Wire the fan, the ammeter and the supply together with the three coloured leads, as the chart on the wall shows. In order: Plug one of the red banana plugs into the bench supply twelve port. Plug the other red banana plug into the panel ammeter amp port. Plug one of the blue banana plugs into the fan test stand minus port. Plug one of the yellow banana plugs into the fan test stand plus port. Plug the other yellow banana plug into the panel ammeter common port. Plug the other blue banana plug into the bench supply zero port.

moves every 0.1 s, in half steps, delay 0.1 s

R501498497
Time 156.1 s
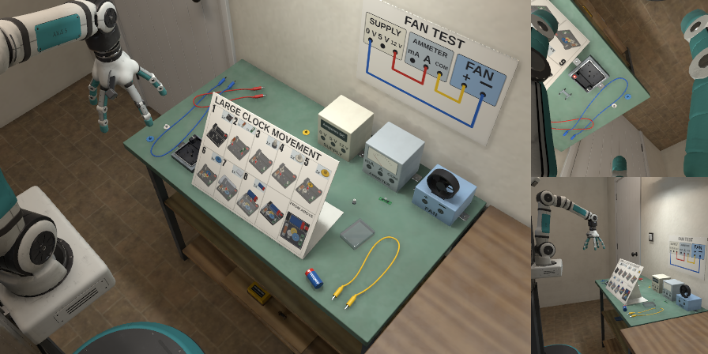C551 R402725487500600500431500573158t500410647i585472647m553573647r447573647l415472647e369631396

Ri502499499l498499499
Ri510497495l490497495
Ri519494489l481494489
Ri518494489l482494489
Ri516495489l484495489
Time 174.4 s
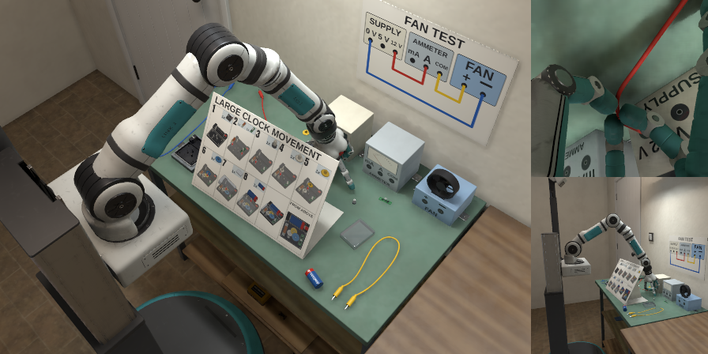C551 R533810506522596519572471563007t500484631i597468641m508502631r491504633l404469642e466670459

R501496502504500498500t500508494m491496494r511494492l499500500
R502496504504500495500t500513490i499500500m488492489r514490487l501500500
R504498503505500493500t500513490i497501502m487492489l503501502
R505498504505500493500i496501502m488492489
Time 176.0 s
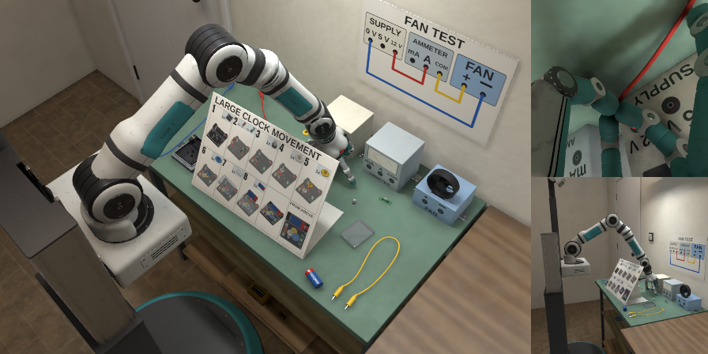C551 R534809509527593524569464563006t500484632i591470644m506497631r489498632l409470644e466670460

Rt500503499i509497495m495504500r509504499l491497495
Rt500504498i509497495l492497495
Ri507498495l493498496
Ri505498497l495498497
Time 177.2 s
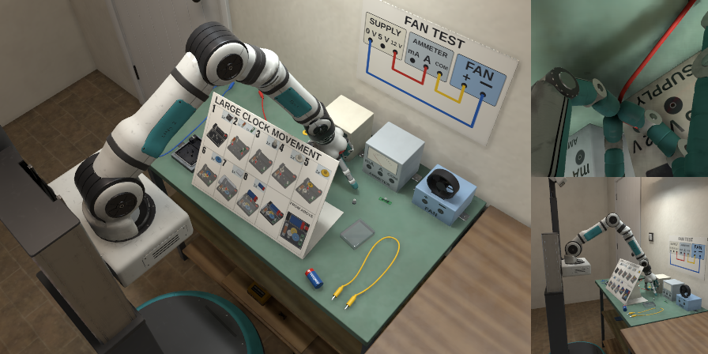C551 R534809508527593524570464562004t500487631i605466636m508501634r492503634l394466635e466669459

Rt500492502m505512499r496511499l494498495
R495500494t500492502i507498494m506514501r495512500l494498495
Rm505513499r495512500
R498498496497500504500i503499497m502507499r498506500
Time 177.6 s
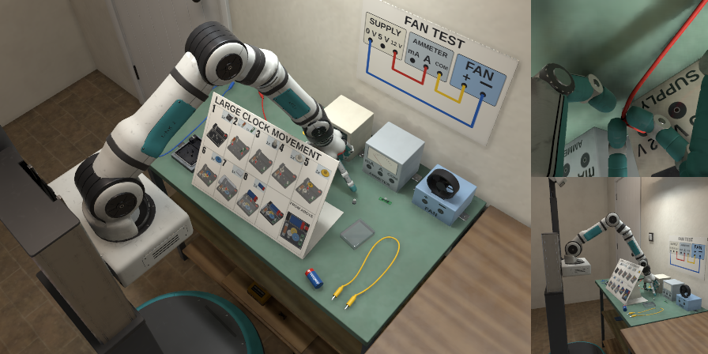C551 R532810506526593524570464562025t500479633i611464631m513515634r487515633l388464630e466668459

R497496495495500507500m500504499
R494494492493498508500m500504500
R490486489490496512500
R488474486486496516500m500501500
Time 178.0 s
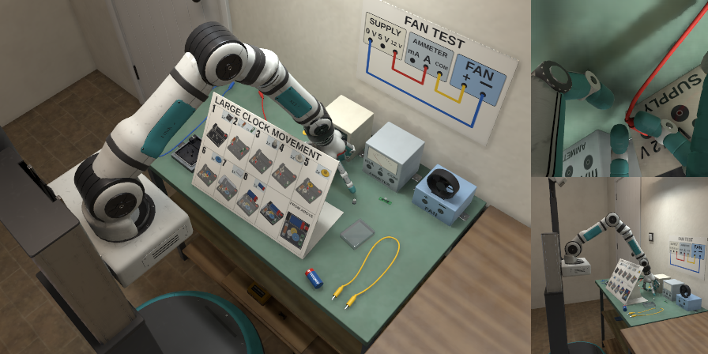C551 R531809505522596520571470564029t500478633i611464631m513519632r487518632l388464629e466668458

R487456484481496519500m500499500
R488440486481496519500
R493422490484496517500
R495406494487496514500m500499500
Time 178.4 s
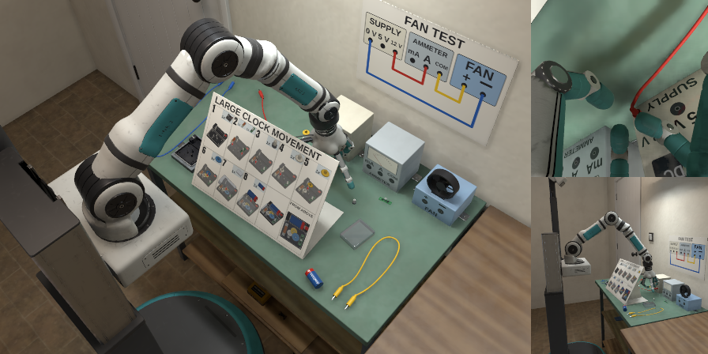C551 R528799502509599509571488569028t500478633i611464631m513519632r487518632l387464629e463663457

R495412503489498510500
R492432515493498508500
R486458530495492507500t500497500m502502500r498502500
R475474542497486504500
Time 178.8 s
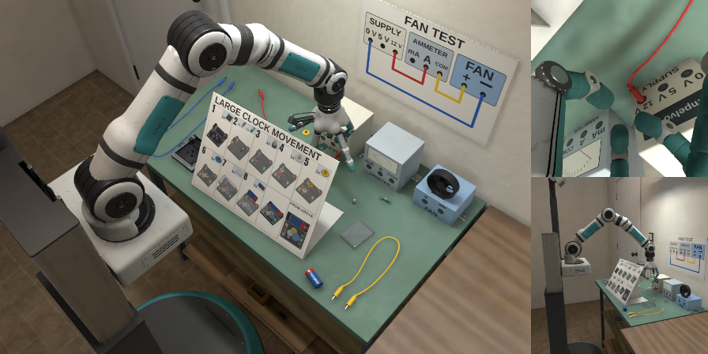C551 R527783504502600502570497571028t500478633i611464631m513518632r487518632l387464629e458659456

R460482557498480501500
R446482569498474501500
R437482578498468501500
R432482582500466500500
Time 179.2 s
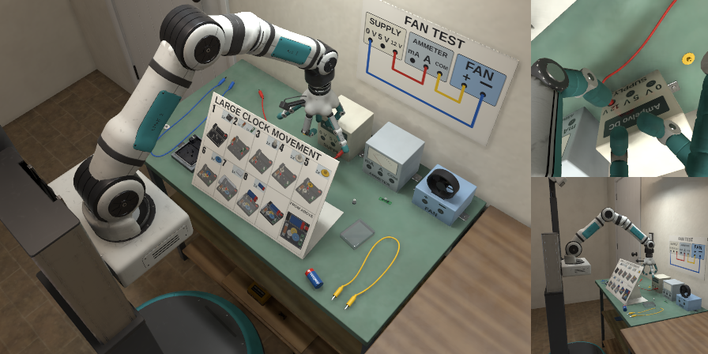C551 R518780517500600500557500582034t500475633i611464631m515520632r485520633l387464629e453659462

R431484583501466502500
R431488581501464502500
R434498582500464500500
R440506583500464500500
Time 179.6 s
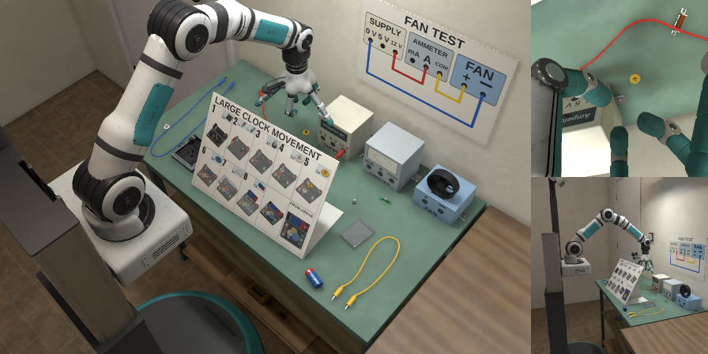C551 R503777535500600500534500594034t500475633i611464631m515520632r485520633l387464629e447660470

R447518584501462502500
R453532583503462501500
R456542584503464501500
R458548585502464499500
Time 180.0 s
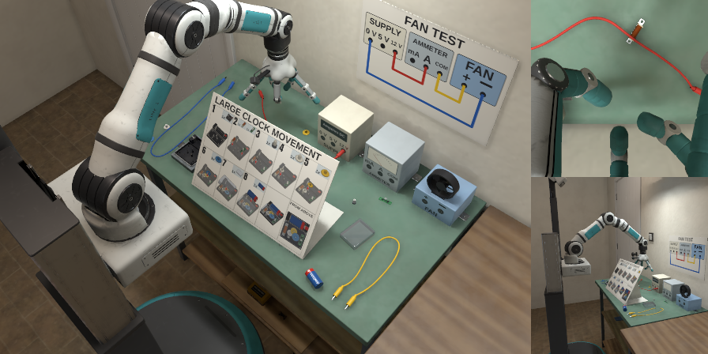C551 R491782553500600500507500600034t500475633i611464631m515520632r485520633l387464629e444669481

R460550584502464499500
R461550581502464499500
R465544572501468502500
R472536559501474502500
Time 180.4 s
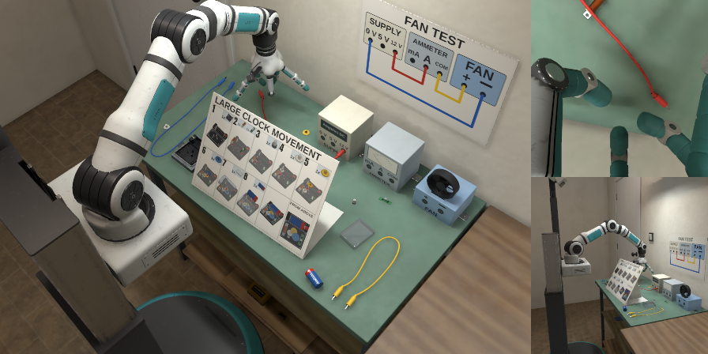C551 R482794573500600499478501598034t500475633i611464631m515520632r485520633l387464629e441685492

R479526542502480499500
R485516528502486499500
R492506515502492499500
R497502504
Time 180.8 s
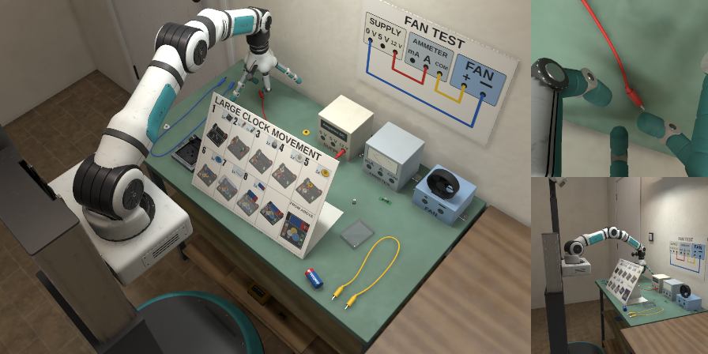C551 R479799580500600499467501595034t500475633i611464631m515520632r485520633l387464629e440694496

hold
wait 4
R501496497
hold
hold
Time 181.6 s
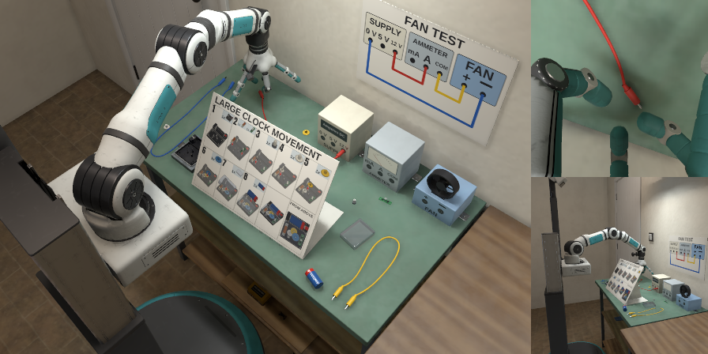C551 R479799581500600500467500594034t500475633i611464631m515520632r485520633l387464629e440694496

hold
R501510497
R501528497501502502500
R501552497501504502500
R503564496502506499500
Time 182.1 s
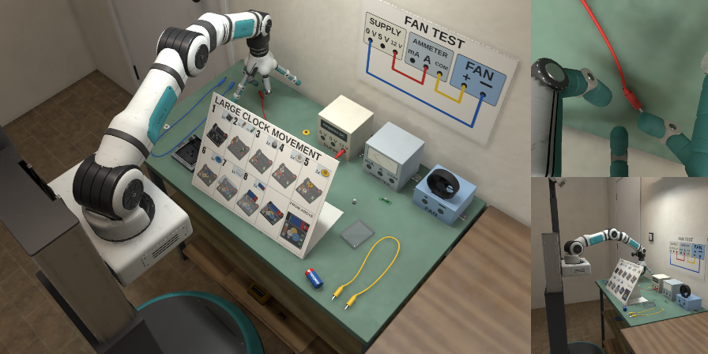C551 R479805581499600500468500595034t500475633i611464631m515520632r485520633l387464629e441698497

R501564497
R501552497502502499500
R501536497
R501522497
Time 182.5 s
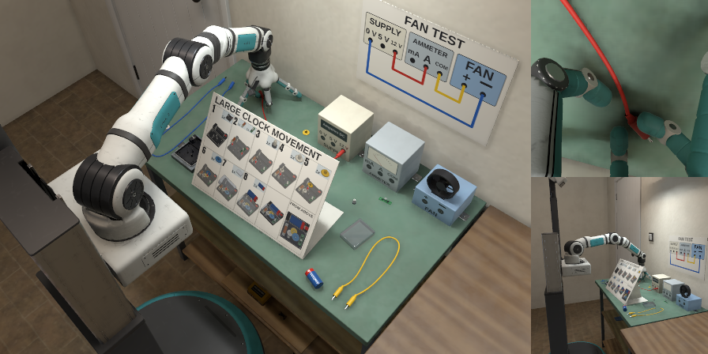C551 R479817581500600500470500595034t500475633i611464631m515520632r485520633l387464629e442706498

R499512498
R499504498
hold
Rt500502500m499499500r501499500
Rt500505500m497497500r503497500
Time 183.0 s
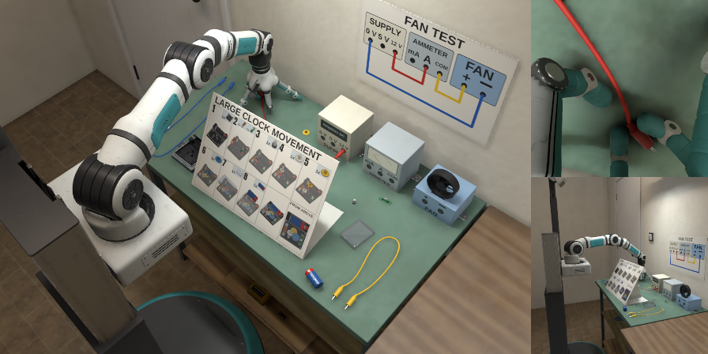C551 R479818581500600501470499595033t500476632i611464631m515520632r485520632l387464629e442707499

hold
Rt500504501m497497501r503497501
Rt500503501m497497501r503497501
Rt500503501m497497501r503496501
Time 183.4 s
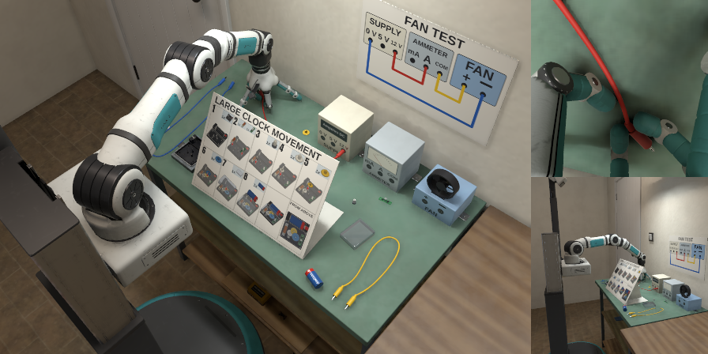C551 R479818581500600501470499595024t500481632i611464631m512516632r488516632l387464629e442707499

Rt500504500m497496500r503496500
Rt500504500m497496500r503496500
Rt500504500m497496500r503496500
Rt500504500m497496500r503496500
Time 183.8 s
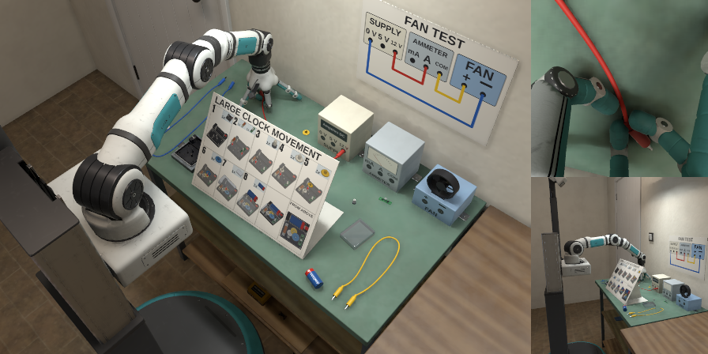C551 R479818582500600501470499595014t500486632i611464631m510512633r490512633l387464629e442707499

Rm496497500r504497500
Rt500501499i501500499m498499499r502499499l501500500
Rt500503498i498501501m496498497r504498497l505501505
Ri496502504l506502505
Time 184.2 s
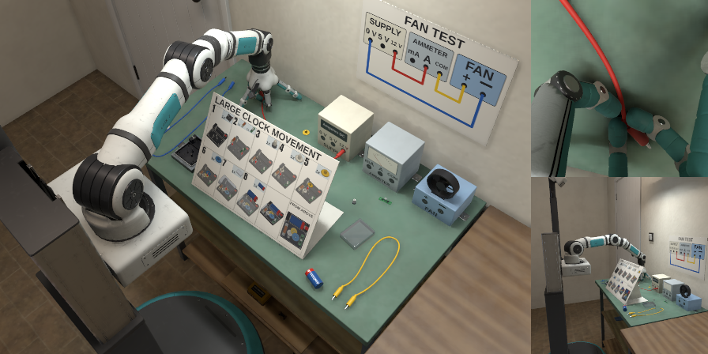C551 R479818582500600501470499595010t500489632i611464631m510510633r491510633l388464630e442707499

Ri495502504m496498498r504498498l506502505
R500496496i494501505l506502505
R500490496i494501505l505501504
R498484496i494501505l504501503
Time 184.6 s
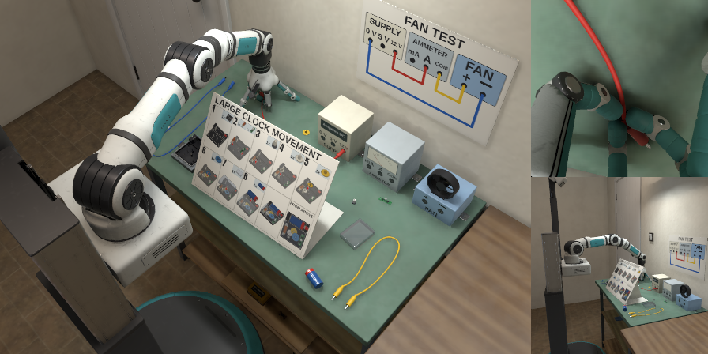C551 R479818581500600501470500595008t500491631i607465634m510509632r491509632l395466636e442707498

R498476496
R499466498
R500462496
R501458497
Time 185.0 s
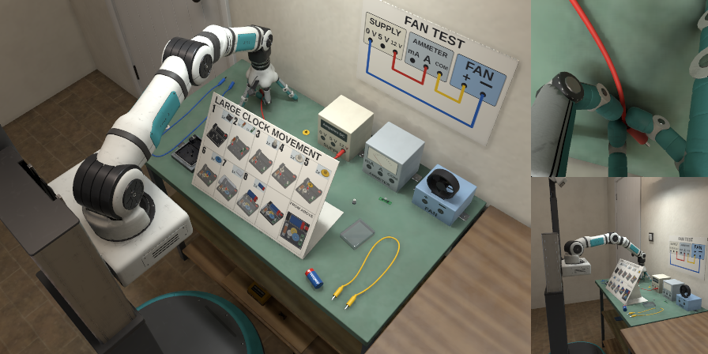C551 R479813581500600501470499595007t500491631i601467639m510509632r491509632l401468640e441702498

R500458496
R500472496
hold
hold
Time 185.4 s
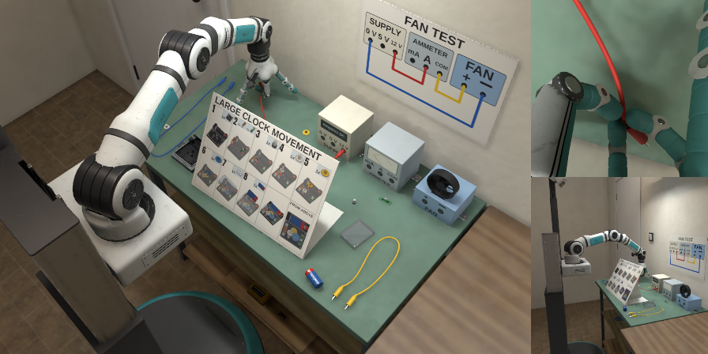C551 R479806581500600501470499595007t500491631i601467639m510509632r491509632l401468641e441698497

hold
R499496498
R501494497
R502488495500502500500
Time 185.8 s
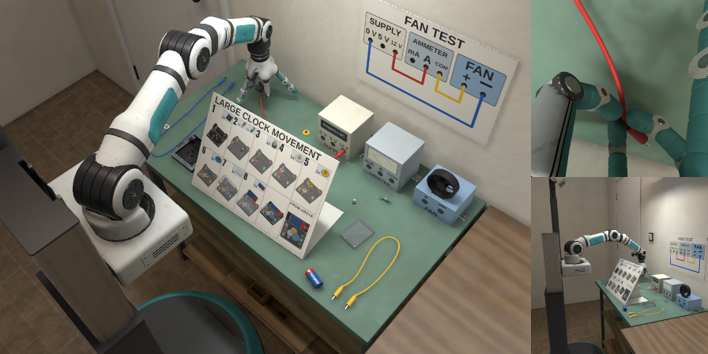C551 R479806581500600501470499595007t500491631i601467639m510509632r491509632l401468641e441698497

R503478489500504500500
R505466484500506500500
R506454477501508502500
R509442470501512502500
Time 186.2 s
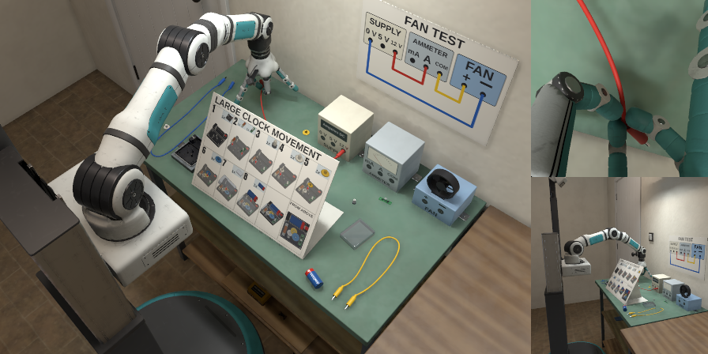C551 R480800578500600501474499597007t500491631i601467639m510509632r491509632l401468641e441691495

R515430463500514500500
R517422455500516500500
R522416446500518500500
R526416437501518502500
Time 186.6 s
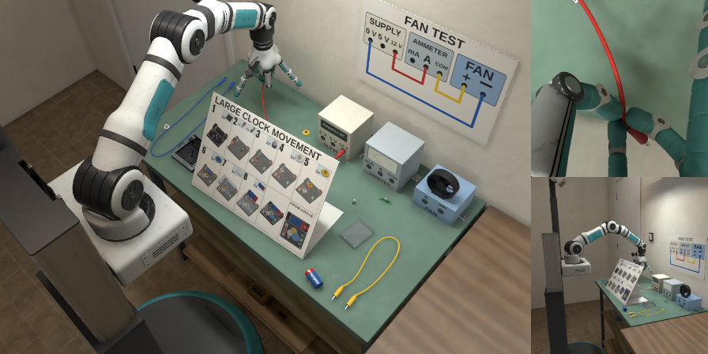C551 R485782568500600502488498599007t500491631i601467639m510509632r491509632l401468641e441676487

R528420432501518502500
R531424425500518500500
R534432422500520500500
R538440417500520500500
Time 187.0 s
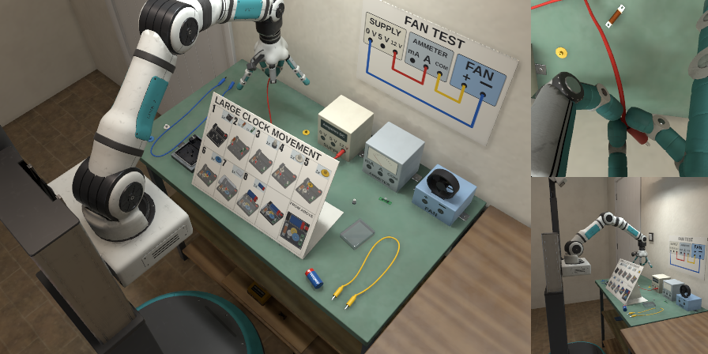C551 R492767552500600503502497600007t500491631i601467639m510509632r491509632l401468641e441661475

R542450413500518500500
R547458412500518500500
R550466411500520500500
R555474411500520500500
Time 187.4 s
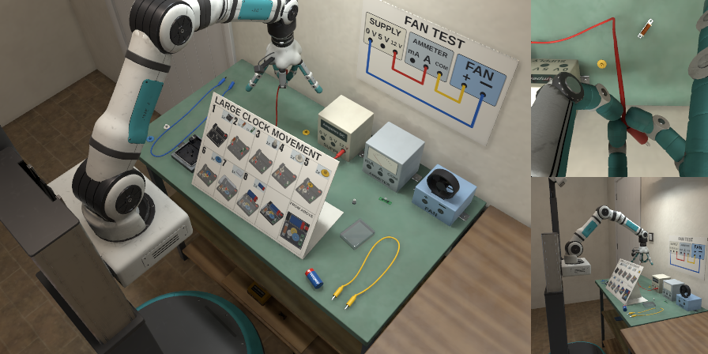C551 R501760537500600504514496599007t500491631i601467639m510509632r491509632l401468641e442652463

R559482409500520500500
R561494410500520500500
R563502413500520500500
R562512416500520500500
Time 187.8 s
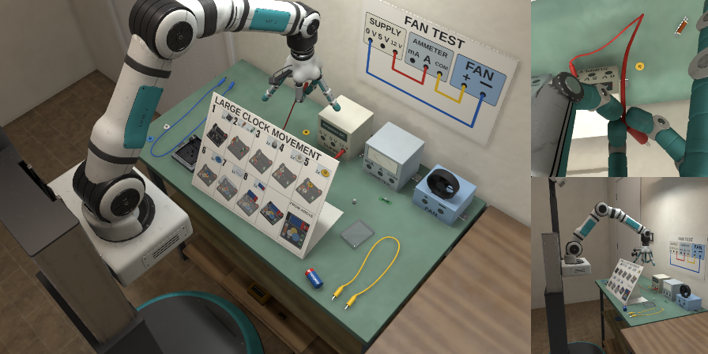C551 R514758518501600504529496596007t500491631i601467639m510509632r491509632l401468641e445649455

R563520418500520500500
R563530418500520500500
R563538422500520500500
R561546427499520498500
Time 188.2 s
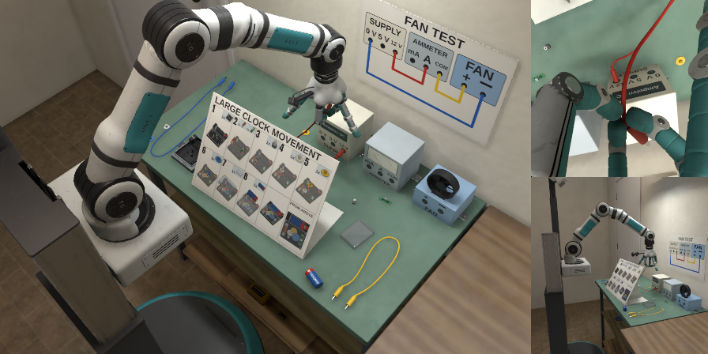C551 R528764501501600505543496590007t500491631i601467639m510509632r491509632l401468641e453651450

R559554431499520498500
R556562435501520497500
R553568441502520499500
R547574446502520499500
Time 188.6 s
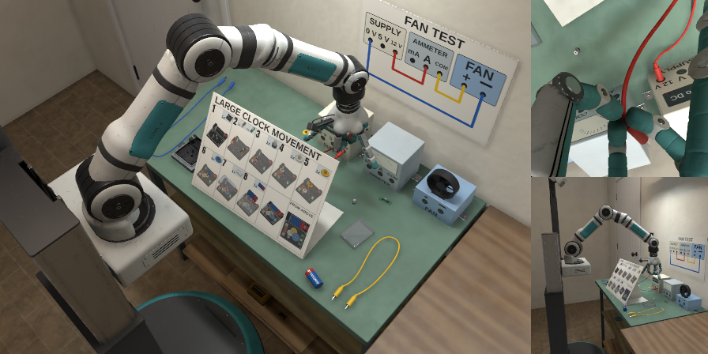C551 R540778488502600505556495583007t500491631i601467639m510509632r491509632l401468641e463658447

R542576451501518497500
R534578457503516496500
R525576467503512496500
R518574475503508494500
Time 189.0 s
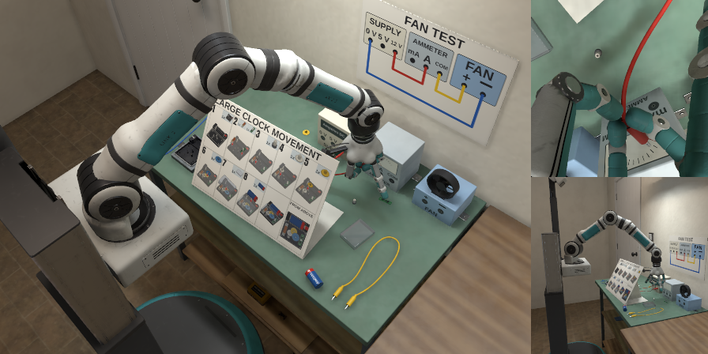C551 R549797478504600506565493575007t500491631i601467639m510509632r491509632l401468641e472668446

R514566484503506494500
R511556490504504495500
R510544497504502495500
R507532501504500495500
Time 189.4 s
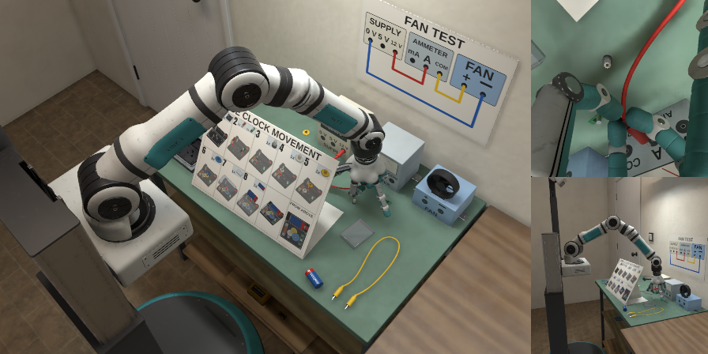C551 R551808477507599509567489573007t500491631i601467639m510509632r491509632l401468641e477675445

R505522504504500495500
R505514504
R503508505
R502502504
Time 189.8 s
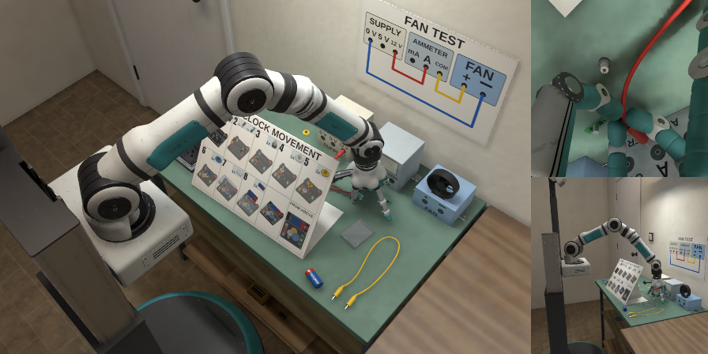C551 R553812478509599510567486573007t500491631i601467639m510509632r491509632l401468641e479678446

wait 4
R497498499
hold
hold
R499498503
R503496505501500497500
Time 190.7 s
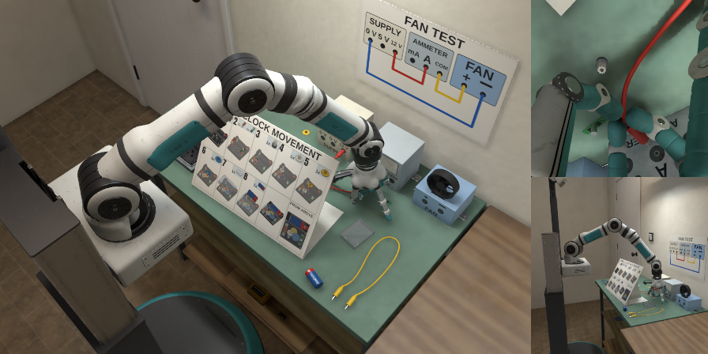C551 R553812478509599511567486573007t500491631i601467639m510509632r491509632l401468641e479678446

R505496509501502497500
R506496511
R507496510
R506498508
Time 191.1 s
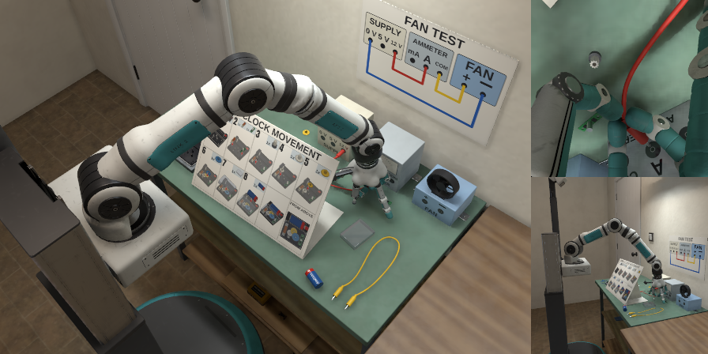C551 R554811481510599511567485572007t500491631i601467639m510509632r491509632l401468641e479679447

R505498506
R503496505503500496500
R503492505505500493500
R505488504509500491500
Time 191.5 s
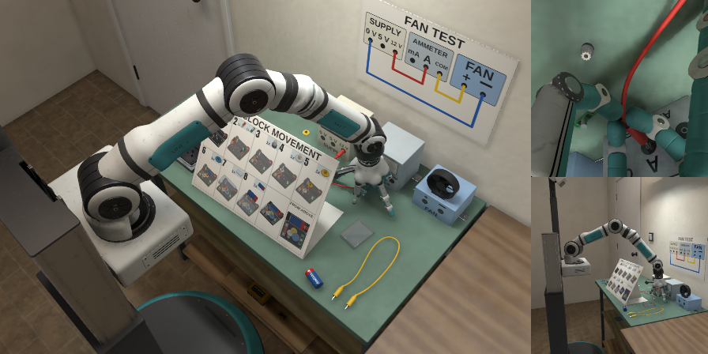C551 R555811482512598512567483572006t500491631i601467639m509508632r491507632l401468641e479679447

R505490506511500490500
R508494507512500489500
R508496507511500490500
R506498503507500492500
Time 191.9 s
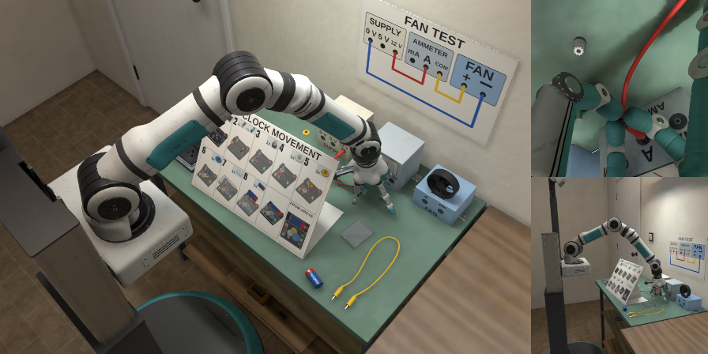C551 R556810483518596520565473571005t500491631i601467639m509507631r491506631l401468641e478677446

Rr504501499
hold
R504496503502500499500
hold
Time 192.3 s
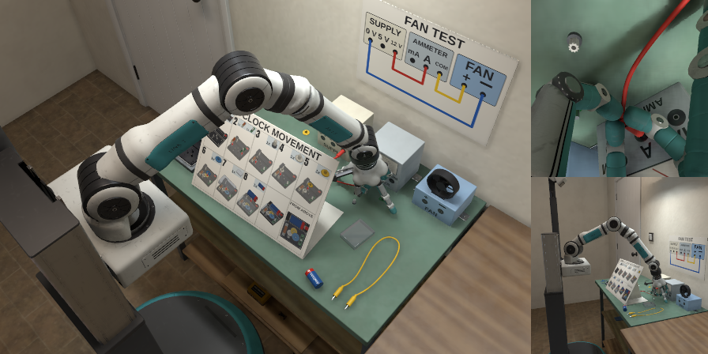C551 R557810484520596521565471570005t500491631i601467639m509506631r491505631l401468641e478677446

hold
R504496503503500496500t500503499i502500499m495500499r505501499
R505496502504502495500t500508494m492497495r508497495l495499497
R506496503506500495500t500513490m489493491r511493491l496499497
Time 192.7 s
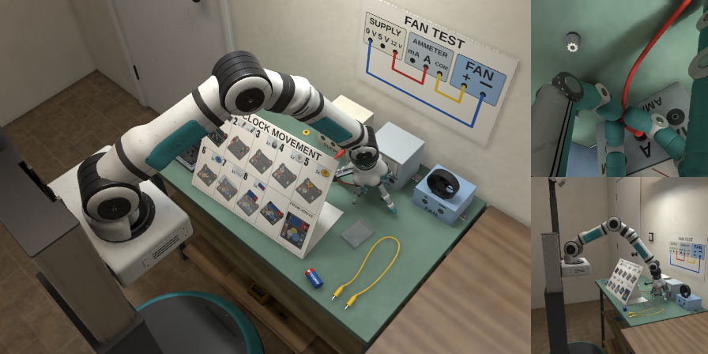C551 R557810484521595523565469570004t500491631i602467639m509506631r491505631l401468641e478676445

R507496505507500492500t500514489i499500500m489492490r511492490l498499499
R509496509i498500501l501500501
R512494510i497501502r512493490l503501502
R515494512502500499500i494502504m490493492
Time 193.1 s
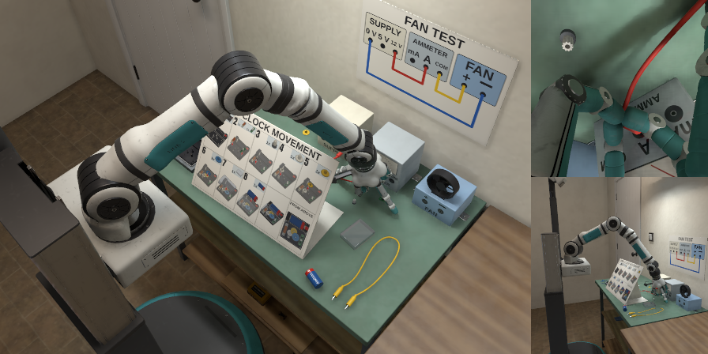C551 R557810484524593526564464568000t500494629i601467639m508503629r491502629l399467639e478676445

R516492514r512494491
R516494514t500511491m490494493r511494492l502501501
R518492518t500512490m490494492r512494491
R521492518499500498500l503501501
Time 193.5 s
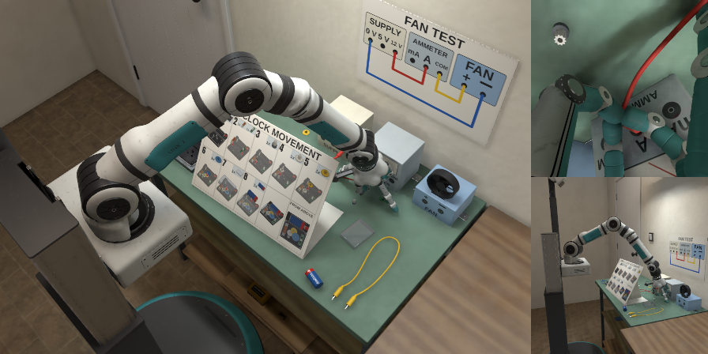C551 R558810485524593527564464568000t500493630i595469643m508502629r491501630l402468641e478677445

R521492518t500514489m490494491l503501502
R521492518t500512491m490496493r511496492l504501502
Rt500510493i500500499m492498495r510498494
Rt500508495i502500499m493500497r509500496l501500500
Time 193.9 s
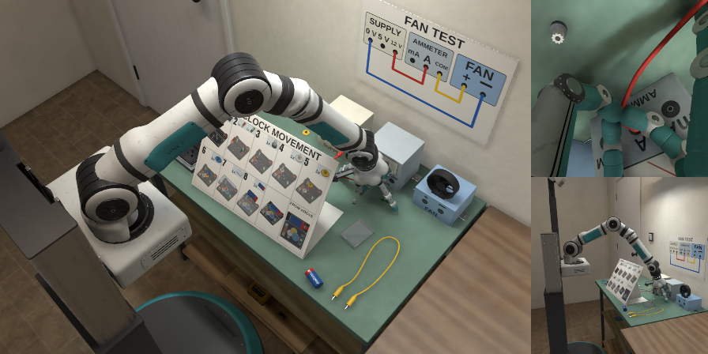C551 R558810486525593527564463568000t500492630i595469643m508501629r491500630l406470643e478677445

Rt500506497m494502498r508503498l498499498
Rt500504499i503499498m496504500r506505500l495498497
R517492516t500503500i505498496m497505501r505506501l492498495
R514494511i506498495l492497495
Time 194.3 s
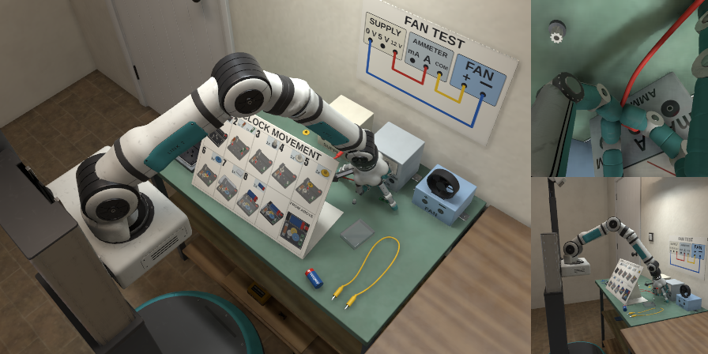C551 R559810486525593528564463567002t500491630i597469641m508500630r491500630l404469641e478677445

R506496503i506498495l493498495
R499498498
R495500494
R490500489i502499499r504503500l498499499
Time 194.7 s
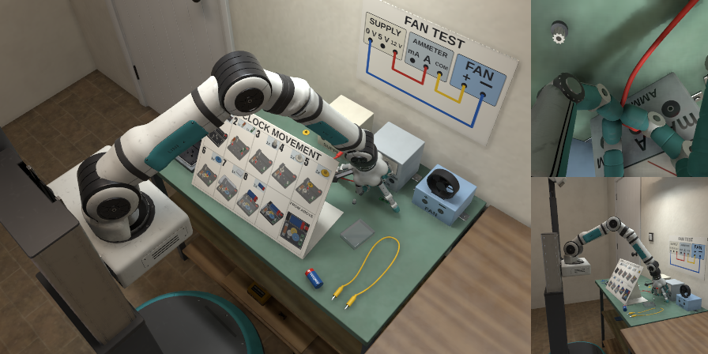C551 R558810485525593527563463568002t500492631i603467636m509503631r491502631l396466636e478676445

R491500491t500498500i503499498m499504500r502505500l497499498
R493500495t500491501i505498496m502507500r497508500l494498496
Rt500486501i507498495m504510500r495511500l493498494
Rm504510501r496511501
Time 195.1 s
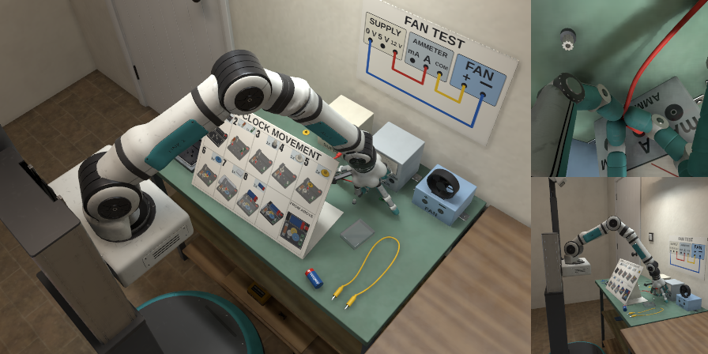C551 R557810484525593527564464568011t500487632i607465633m510510632r490509631l391465633e478675444

R496498497496500502500t500494501i504499497
R496496497496500505500m501503501
R493492495493500508500m500501500
R491484491491500509500
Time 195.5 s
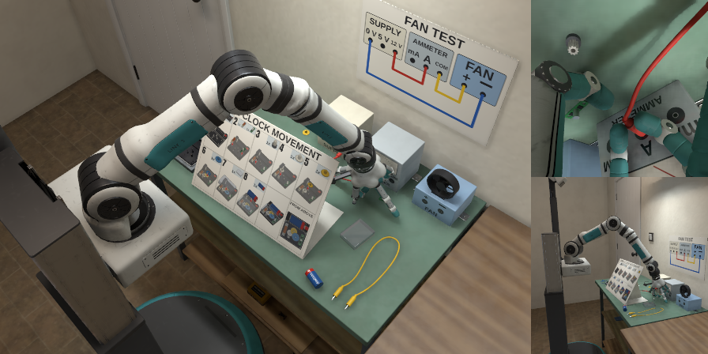C551 R556810483523594524565467569028t500478633i613464629m513518633r487517632l387464629e477675445

R487472489487502514500
R485460485481502516500
R487444484478502518500
R488428486481502519500r500499500
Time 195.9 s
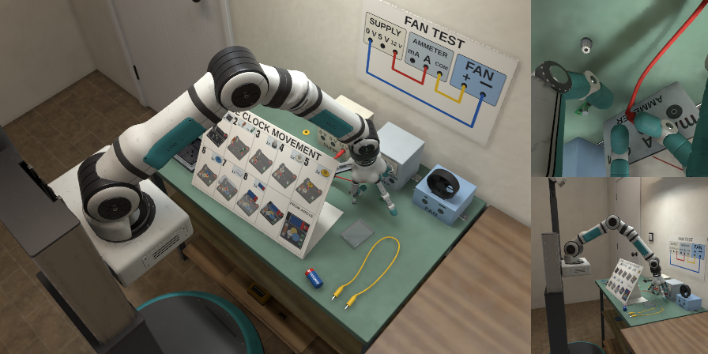C551 R554804480513598514568481571028t500478633i613464629m513518633r487518633l387464629e475672445

R491414491485500515500
R494406497488498511500
R490424507491498509500
R485450519495498507500t500498500m501501500r499501500
